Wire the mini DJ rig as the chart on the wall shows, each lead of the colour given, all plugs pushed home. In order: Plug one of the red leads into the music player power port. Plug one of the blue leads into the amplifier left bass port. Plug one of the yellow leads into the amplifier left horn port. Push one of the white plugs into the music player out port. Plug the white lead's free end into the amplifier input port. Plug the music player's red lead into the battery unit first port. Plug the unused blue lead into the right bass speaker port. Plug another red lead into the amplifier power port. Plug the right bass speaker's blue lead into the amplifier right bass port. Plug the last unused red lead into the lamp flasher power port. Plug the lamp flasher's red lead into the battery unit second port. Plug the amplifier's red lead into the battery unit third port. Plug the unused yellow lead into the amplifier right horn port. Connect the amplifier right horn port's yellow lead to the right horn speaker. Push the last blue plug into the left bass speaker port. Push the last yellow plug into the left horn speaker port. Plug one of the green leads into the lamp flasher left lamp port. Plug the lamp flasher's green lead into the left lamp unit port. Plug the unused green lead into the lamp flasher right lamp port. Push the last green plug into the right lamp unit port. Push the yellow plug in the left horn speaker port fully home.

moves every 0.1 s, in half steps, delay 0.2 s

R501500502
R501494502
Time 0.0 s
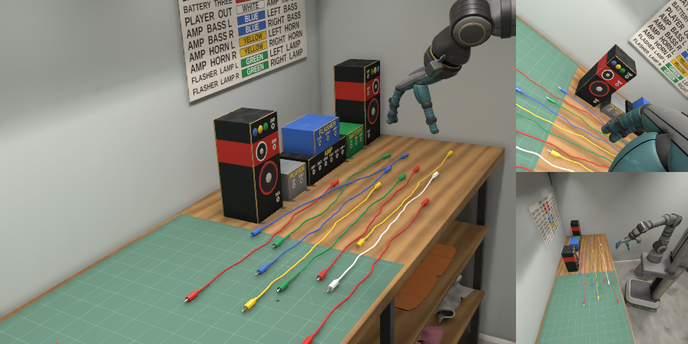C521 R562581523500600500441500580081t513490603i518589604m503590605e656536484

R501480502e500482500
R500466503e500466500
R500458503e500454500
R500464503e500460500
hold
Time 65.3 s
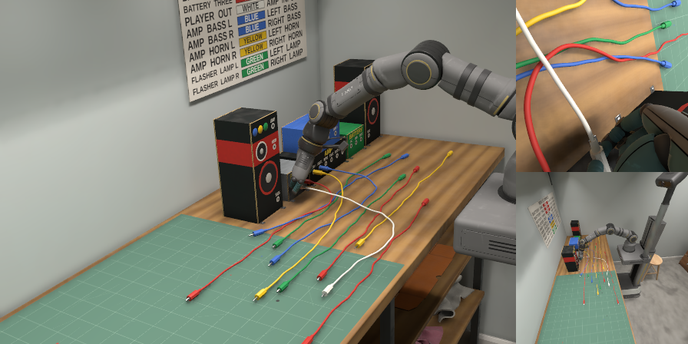C521 R511655632480582554451539422000t517530589i516549592m505537553e583568584

hold
R491494510
R491496510
R490498508t500516491i503482488
hold
R489500506
hold
R488500507
hold
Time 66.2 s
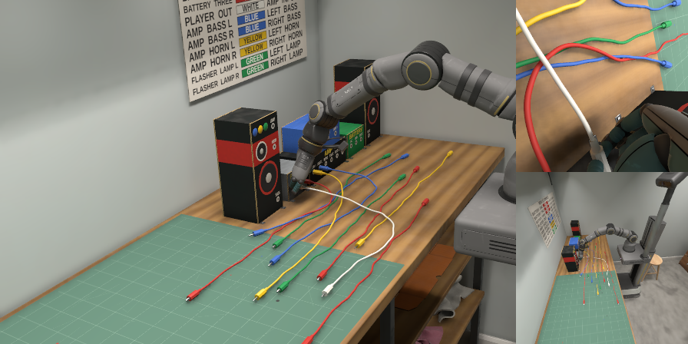C521 R511655632480582554451539422000t517530589i516549592m505537553e583568584

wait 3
R496500506t499509496i501490495
R500498504t499500500i500499500
R501498504t500499500i500501500
R503498501t500498500i500501500
R512500493t500498500i500502500
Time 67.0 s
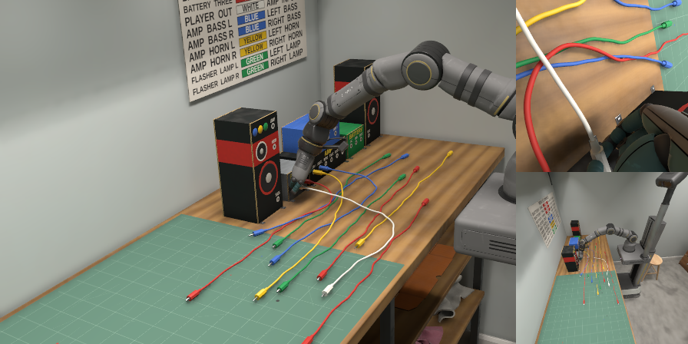C521 R511655632479582554451539422001t517529589i515549592m505537553e583568584

R522500485t500498500
R529498481t500498500e518468497
R527498481t500499500
R520498486i500502499m500499503
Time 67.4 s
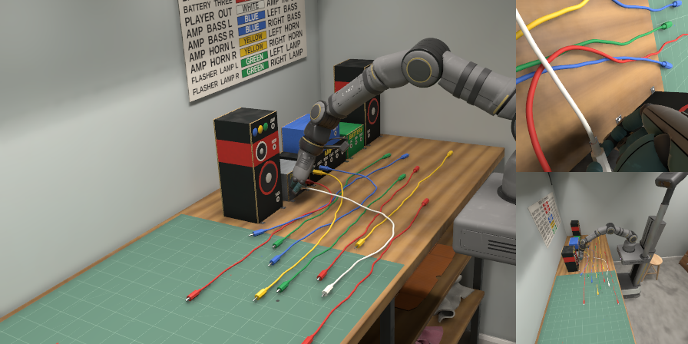C521 R512655631479581554451539422005t517527589i515552592m505537553e584566583

Rt499500501m500500505
Rt498500501m500500505
Rt498502501i500497500m500500507
Rt498504501i500496501
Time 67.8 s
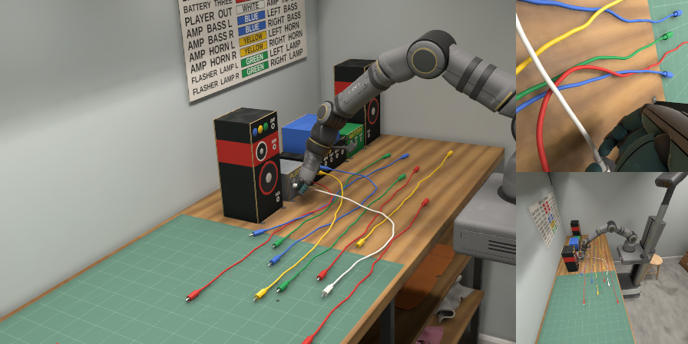C521 R516655629479581554451539422006t517526589i515553591m505537556e586562583

Ri500496501
Rt499503500i500495500
Rt500502500i501494500
Rt500503500
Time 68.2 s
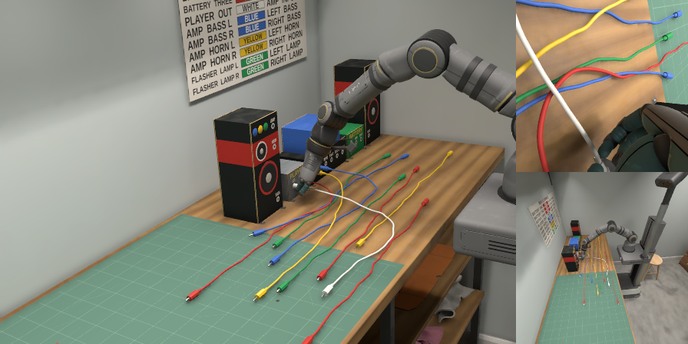C521 R516655629479582554451539422002t515529590i515550592m505537562e586562583

Ri501495499
Rt500502499
Rt501507496i501491495m500500498
Rt502512492i503487491m500500497
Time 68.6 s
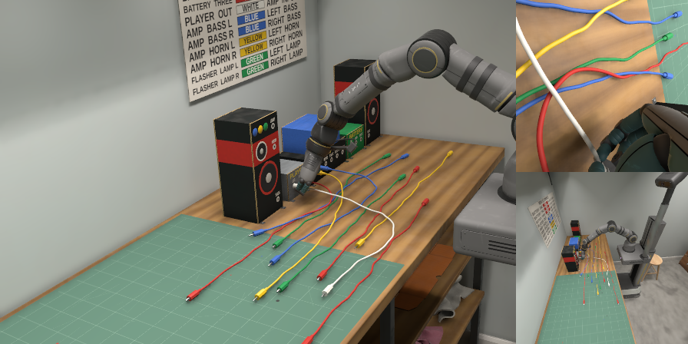C521 R516655628479582554451539422000t514531591i516546593m505537562e586562583

Rt502514492i503486490
R498498505m500500497
R494498507t501509495i502490494m500500497
R491498510t500506497i501494496
R487498511t501507497i502492496m500500497
R486496514t501509496i502491495
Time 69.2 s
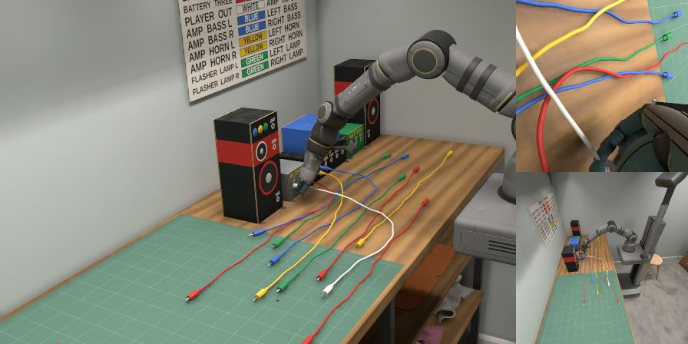C521 R516655629480582554451539422000t515532590i516544592m505537558e586562583

R484496515t501510495i502490494m500500498
R485496516t501511494i502488493m500500498
R486496514t501513494i503487492m500500498
R491496510t500513494
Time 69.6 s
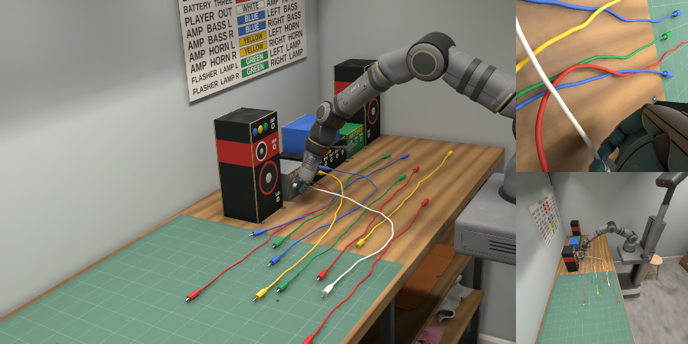C521 R515655629480582554451539422000t516531589i516544591m505537555e585563583

R496498506t500513494m500501498
hold
hold
R494496507
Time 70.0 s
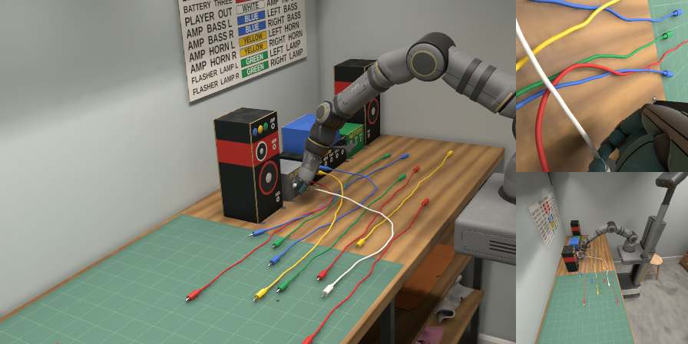C521 R515655629480582554451539422000t516532589i516544591m505537553e585563583

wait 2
R498498505
R500498504t500508496i502492495m500500502
R501498504t499500499i500501498m500499506
Rt499494501i499508500m500499508
R501490497t499493501i499509500m500499507
